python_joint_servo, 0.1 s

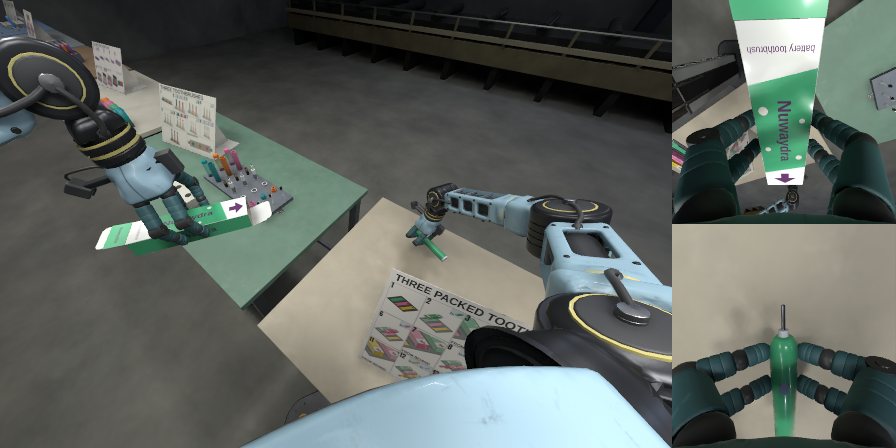R joints 58 60 -90 61 -91 58 -99, 470 -486 892, 1 0 -100, 18 -98 0, 20, tips 19 -18 109, 19 18 109, -19 18 109, -19 -18 109. L joints 110 42 -92 100 -66 92 58, 449 119 1268, -6 -17 -98, 100 -3 -6, 46, tips 19 30 130, 19 -32 131, -19 -31 131, -19 31 131. Torso joints 870. Base. Head -20 50. Camera 127 -28 1565, 60 -22 -77, -34 -94 0
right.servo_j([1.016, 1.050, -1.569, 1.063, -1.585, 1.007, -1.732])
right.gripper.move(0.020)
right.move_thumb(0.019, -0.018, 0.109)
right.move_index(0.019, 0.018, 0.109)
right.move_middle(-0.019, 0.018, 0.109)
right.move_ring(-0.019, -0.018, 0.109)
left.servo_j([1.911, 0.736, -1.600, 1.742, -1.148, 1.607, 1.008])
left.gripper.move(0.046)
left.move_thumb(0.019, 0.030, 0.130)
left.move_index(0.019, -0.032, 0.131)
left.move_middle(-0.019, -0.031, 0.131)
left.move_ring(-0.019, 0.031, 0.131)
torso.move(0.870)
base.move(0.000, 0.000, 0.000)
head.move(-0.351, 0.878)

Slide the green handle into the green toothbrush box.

right.servo_j([1.126, 1.198, -1.562, 1.440, -1.700, 1.148, -1.181])
right.gripper.move(0.005)
right.move_thumb(0.019, -0.014, 0.106)
right.move_index(0.019, 0.011, 0.105)
right.move_middle(-0.019, 0.011, 0.105)
right.move_ring(-0.019, -0.011, 0.105)
left.servo_j([1.911, 0.737, -1.600, 1.743, -1.149, 1.608, 1.006])
left.gripper.move(0.031)
left.move_thumb(0.019, 0.021, 0.129)
left.move_index(0.019, -0.017, 0.128)
left.move_middle(-0.019, -0.016, 0.128)
left.move_ring(-0.019, 0.018, 0.128)
head.move(-0.349, 0.877)
